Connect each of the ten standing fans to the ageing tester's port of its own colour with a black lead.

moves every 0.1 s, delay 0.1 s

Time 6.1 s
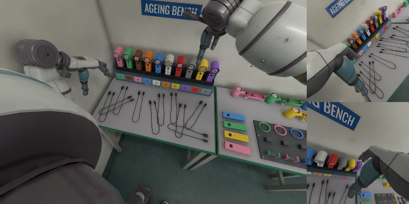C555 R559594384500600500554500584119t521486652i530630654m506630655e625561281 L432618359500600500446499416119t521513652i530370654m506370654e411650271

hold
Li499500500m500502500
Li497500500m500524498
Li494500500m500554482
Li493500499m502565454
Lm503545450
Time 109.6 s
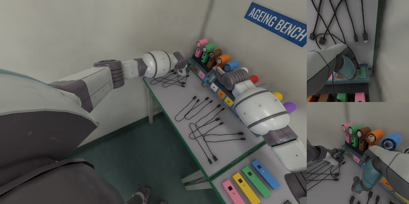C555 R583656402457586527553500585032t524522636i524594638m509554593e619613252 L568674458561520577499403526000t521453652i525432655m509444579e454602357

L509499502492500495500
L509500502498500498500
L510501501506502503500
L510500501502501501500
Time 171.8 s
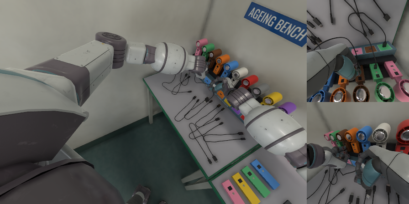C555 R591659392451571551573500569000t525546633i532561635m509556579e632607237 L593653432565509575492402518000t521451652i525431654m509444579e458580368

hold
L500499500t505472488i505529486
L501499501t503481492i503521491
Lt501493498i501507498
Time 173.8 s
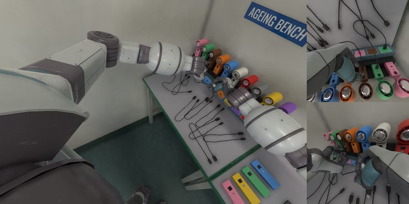C555 R591659392451571551573500569000t525546633i532561635m509556579e632607237 L585646423565509575492402519011t521464653i523419655m509446591e446577368

L471473477487484490500m500500502
L478484481482477487500
R500500500 L486494486479474485500
R499494499502500501500 L492500489478473483500
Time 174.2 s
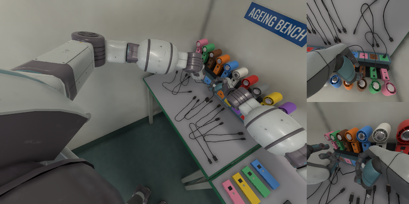C555 R591659392451571551573500569000t525546633i532561635m509556579e632607237 L575639416544519588469412535011t521464653i523419655m509446593e437580367

R496487497503500503500 L494502491478472483500
R493479494505500505500 L493503491478472484500
R490474493507500506500 L493502491478473484500
R489470492508500507500e502506484 L492504492478473484500
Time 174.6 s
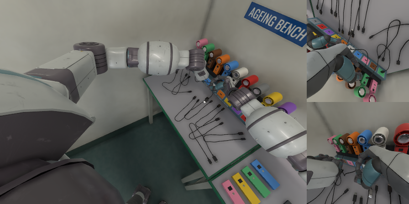C555 R588651390447564556573500569000t525546633i532561635m509556579e633609232 L570641412515541590436435541011t521464653i523419655m509446593e437588363

R488467492509500508500e502505484 L492504493478473483500
R488466492509500508500 L492504493478473484500
R488468492509500508500 L492503494479473484500
R489473493507500507500 L492503494479472484500e495514491
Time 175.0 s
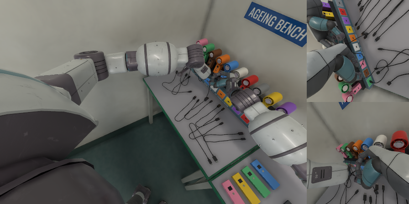C555 R583637387441551563573500568000t525546633i532561635m509556579e633612226 L566643408495566575410464526011t521464653i523419655m509446593e436595360

R492478494506500506500 L491504495478472484500
R494483496505499504500 L490503495478473484500
R496490497503499503500 L489506495478473484500
R498495499502500502500 L489506496478473484500
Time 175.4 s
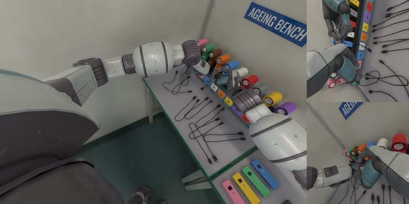C555 R580630386438543566573500569000t525546633i532561635m509556579e632614223 L562646405489587547401489496011t521464653i523419655m509446593e433601356

L489504496478473484500
L487505495479473484500
L487506495479473484500
L488507495478473484500
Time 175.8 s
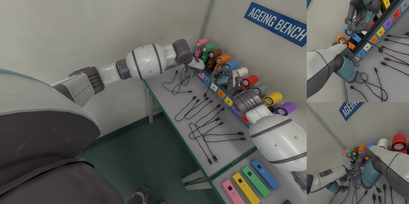C555 R580629385438542566573500568000t525546633i532561635m509556579e631615223 L557649402498599515409505459011t521464653i523419655m509446593e427609349

L490508494478473484500
L496511492479473484500
L505514490480474485500
L517517489484480488500
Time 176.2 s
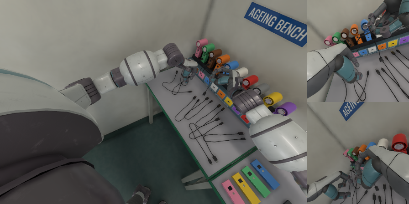C555 R580629386438542566573500568000t525546633i532561635m509556579e631615223 L557653397520597488432505426011t521464653i523419655m509446593e424619340

L525517489490487492500
L525514491495493496500e520514493
L519509494
L510504498
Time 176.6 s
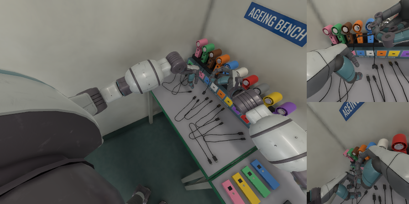C555 R580629385438542566573500568000t525546633i532561635m509556579e631615223 L566658393530594481443501418011t521464653i523419655m509446593e430625335

hold
hold
hold
hold
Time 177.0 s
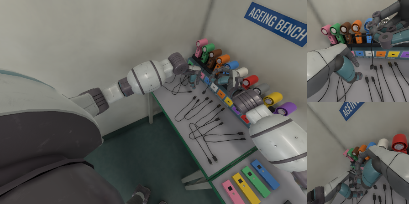C555 R580629385438542566573500568000t525546633i532561635m509556579e631615223 L567658393530594481443502418011t521464653i523419655m509446593e431625336

hold
hold
L502500498498496499500
L504499496496491498500
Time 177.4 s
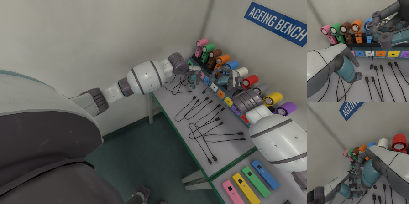C555 R580629385438542566573500568000t525546633i532561635m509556579e631615223 L567658393530593481444501417011t521464653i523419655m509446593e432626335

L507499493495486497500
L511500492494483496500
L518505489493482496500
L524509487494484497500
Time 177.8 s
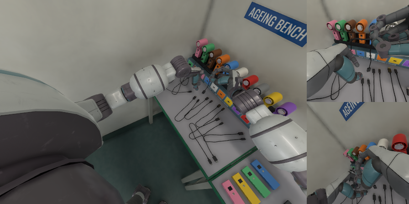C555 R580629385438542566573500568000t525546633i532561635m509556579e631615223 L572658390540590481463496407011t521464653i523419655m509446593e437632329

L525513488496490498500
L521515490
L515513493500499500500
L509510494
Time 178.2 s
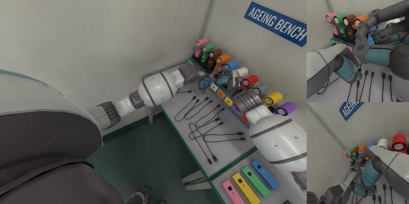C555 R580629385438542566573500568000t525546633i532561635m509556579e631615223 L580664386543588481472493404011t521464653i523419655m509446593e446637324

L503506494
L498502494
L496500493
L496499494
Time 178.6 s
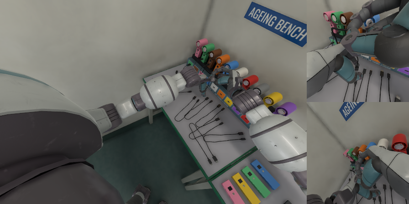C555 R580629385438542566573500568000t525546633i532561635m509556579e631615223 L581665384543588481472493404011t521464653i523419655m509446593e446638322

L497500496
hold
hold
hold
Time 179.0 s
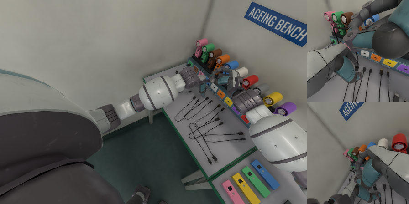C555 R580629385438542566573500568000t525546633i532561635m509556579e631615223 L580665382543588481472493404011t521464653i523419655m509446593e445638322

hold
L500500502
L500500504499501501500t500496500i500504500
L500501505498502502500
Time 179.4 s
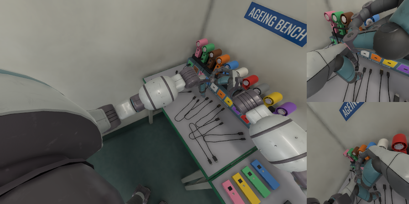C555 R580629385438542566573500568000t525546633i532561635m509556579e631615223 L580665383542589481472493404010t521463653i523420655m509446593e445638322

L500501506498503502500i500504500
L499501506498503501500t500497500i500504500
L499499505t500497500i500504500e499493508
L500499503499501500500t500497500i500504500e499495506
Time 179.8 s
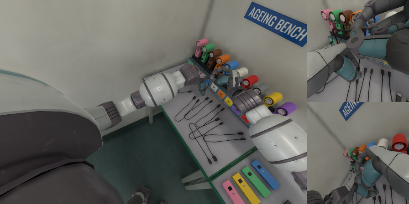C556 R580629385438542566573500568000t525546633i532561635m509556579e631615223 L579665385540589477468490406003t521459653i524426655m509446593e446636325

Lt500497500i500504500
Lt500497500i500504500
Lt500497500i501505500
Lt500501500i500502500
